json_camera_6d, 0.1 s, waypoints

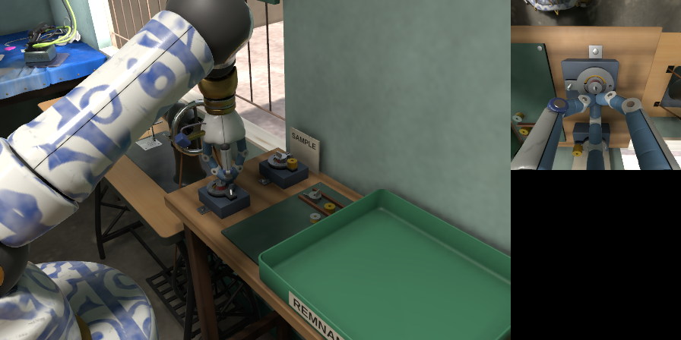R -57 11 995, 6 85 52, -13 -51 85, 1, tips 0 -8 145, 8 4 145, -8 4 145. Base. Camera 588, -5 -85 -53
{"arm": {"position": [-0.057, 0.011, 0.995], "rotation": [-0.990, 0.119, -0.076, -0.126, -0.511, 0.851], "gripper": 0.001, "thumb": [0.000, -0.008, 0.145], "index": [0.008, 0.004, 0.145], "middle": [-0.008, 0.004, 0.145]}, "base": [0.000, 0.000, 0.000]}

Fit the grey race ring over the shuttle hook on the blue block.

{"arm": {"position": [-0.057, 0.011, 0.995], "rotation": [-0.991, 0.109, -0.073, -0.119, -0.516, 0.848], "gripper": 0.003, "thumb": [0.000, -0.014, 0.145], "index": [0.011, 0.007, 0.144], "middle": [-0.011, 0.006, 0.144]}, "base": [0.000, 0.000, 0.001]}
